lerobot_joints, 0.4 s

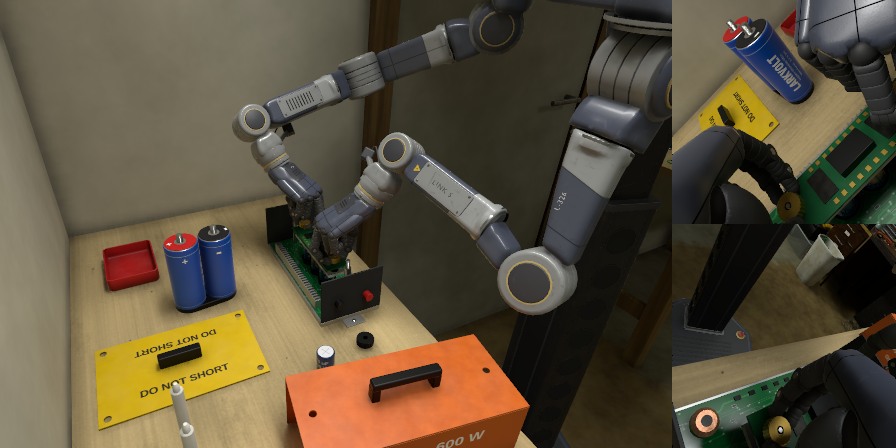R joints 21 66 -84 46 100 -97 -121, 483 -130 97, 0 0 -100, -83 56 0, 17, tips 16 31 124, 23 63 125, 6 63 124, -10 43 56, -22 41 51. L joints 17 23 -70 99 -10 -87 60, 438 7 98, -1 -1 -100, -100 -10 1, 17, tips 15 -31 124, 24 -63 125, 6 -63 125, -10 -43 56, -22 -42 51. Torso joints 688. Base. Camera 563 734 611, -15 -85 -51, -99 16 3
{"right_j1.pos": 21.3, "right_j2.pos": 65.7, "right_j3.pos": -83.8, "right_j4.pos": 46.5, "right_j5.pos": 99.6, "right_j6.pos": -96.8, "right_j7.pos": -121.0, "right_grip.pos": 18, "right_thumb_x.pos": 15.6, "right_thumb_y.pos": 30.9, "right_thumb_z.pos": 124.0, "right_index_x.pos": 23.2, "right_index_y.pos": 63.2, "right_index_z.pos": 124.7, "right_middle_x.pos": 6.1, "right_middle_y.pos": 62.8, "right_middle_z.pos": 124.4, "right_ring_x.pos": -10.3, "right_ring_y.pos": 42.6, "right_ring_z.pos": 56.4, "right_little_x.pos": -21.8, "right_little_y.pos": 41.3, "right_little_z.pos": 51.3, "left_j1.pos": 16.8, "left_j2.pos": 22.6, "left_j3.pos": -70.4, "left_j4.pos": 98.7, "left_j5.pos": -10.3, "left_j6.pos": -87.4, "left_j7.pos": 60.1, "left_grip.pos": 17, "left_thumb_x.pos": 15.2, "left_thumb_y.pos": -31.1, "left_thumb_z.pos": 123.9, "left_index_x.pos": 23.6, "left_index_y.pos": -62.9, "left_index_z.pos": 124.8, "left_middle_x.pos": 5.8, "left_middle_y.pos": -62.6, "left_middle_z.pos": 124.7, "left_ring_x.pos": -9.8, "left_ring_y.pos": -42.9, "left_ring_z.pos": 56.4, "left_little_x.pos": -21.9, "left_little_y.pos": -41.9, "left_little_z.pos": 51.3, "t1.pos": 687.6, "forward.pos": 0.0, "left.pos": 0.0, "turn_left.pos": 0.0}

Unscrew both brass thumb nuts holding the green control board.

{"right_j1.pos": 12.1, "right_j2.pos": 68.3, "right_j3.pos": -86.7, "right_j4.pos": 39.4, "right_j5.pos": 95.7, "right_j6.pos": -105.1, "right_j7.pos": -141.7, "right_grip.pos": 2, "right_thumb_x.pos": 16.0, "right_thumb_y.pos": 47.3, "right_thumb_z.pos": 118.9, "right_index_x.pos": 22.2, "right_index_y.pos": 56.1, "right_index_z.pos": 122.7, "right_middle_x.pos": 6.1, "right_middle_y.pos": 56.1, "right_middle_z.pos": 122.4, "right_ring_x.pos": -10.3, "right_ring_y.pos": 43.6, "right_ring_z.pos": 55.4, "right_little_x.pos": -21.1, "right_little_y.pos": 40.5, "right_little_z.pos": 51.6, "left_j1.pos": -0.6, "left_j2.pos": 27.6, "left_j3.pos": -60.4, "left_j4.pos": 90.4, "left_j5.pos": -14.2, "left_j6.pos": -103.5, "left_j7.pos": 85.5, "left_grip.pos": 2, "left_thumb_x.pos": 15.7, "left_thumb_y.pos": -40.6, "left_thumb_z.pos": 121.1, "left_index_x.pos": 22.6, "left_index_y.pos": -58.9, "left_index_z.pos": 123.8, "left_middle_x.pos": 5.7, "left_middle_y.pos": -58.5, "left_middle_z.pos": 122.8, "left_ring_x.pos": -10.6, "left_ring_y.pos": -43.6, "left_ring_z.pos": 55.6, "left_little_x.pos": -21.7, "left_little_y.pos": -42.1, "left_little_z.pos": 51.4, "t1.pos": 687.8, "forward.pos": -0.1, "left.pos": 0.0, "turn_left.pos": 0.0}
